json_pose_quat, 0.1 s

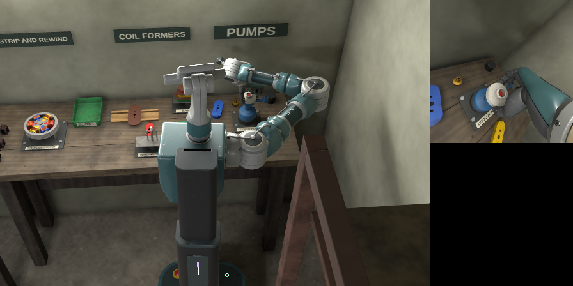R 534 -181 135, 0 -1 -100, 60 -80 1, 51, tips 11 13 124, 24 79 125, 6 78 125, -10 43 56, -22 42 51. Base. Camera -1061 -72 1545, 69 1 -73, 3 -100 1
{"arm": {"position": [0.534, -0.181, 0.135], "rotation": [0.005, 0.949, 0.316, -0.003], "gripper": 0.051, "thumb": [0.011, 0.013, 0.124], "index": [0.024, 0.079, 0.125], "middle": [0.006, 0.078, 0.125], "ring": [-0.010, 0.043, 0.056], "little": [-0.022, 0.042, 0.051]}, "base": [0.000, 0.000, 0.000]}

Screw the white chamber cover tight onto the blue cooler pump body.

{"arm": {"position": [0.535, -0.180, 0.136], "rotation": [0.003, 0.951, 0.310, -0.002], "gripper": 0.035, "thumb": [0.019, 0.024, 0.123], "index": [0.022, 0.073, 0.124], "middle": [0.006, 0.073, 0.124], "ring": [-0.011, 0.042, 0.056]}}
